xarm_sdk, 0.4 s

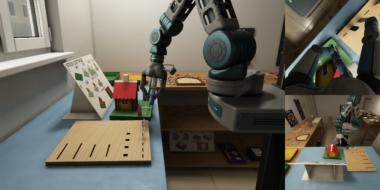R 409 -96 107, 16 13 -98, 98 4 17, 0, tips 0 -7 156, 107 0 151, 0 8 157, -108 0 151. Base. Camera 376 774 382, 8 -95 -29, -100 -8 -1
arm.set_servo_cartesian([409.2, -95.8, 107.0, 170.2, -6.9, 93.8])
arm.set_gripper_position(0)
arm.move_thumb(0.0, -7.0, 156.3)
arm.move_index(107.3, 0.0, 151.1)
arm.move_middle(0.0, 7.9, 156.7)
arm.move_ring(-108.1, 0.0, 150.7)
base.move(0.0, 0.0, 0.0)

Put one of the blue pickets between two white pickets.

arm.set_servo_cartesian([391.0, -193.5, 107.2, 173.8, -6.8, 90.7])
arm.move_thumb(0.0, 4.9, 149.1)
arm.move_index(98.9, 0.0, 155.3)
arm.move_middle(0.0, -11.8, 144.2)
arm.move_ring(-100.5, 0.0, 154.1)
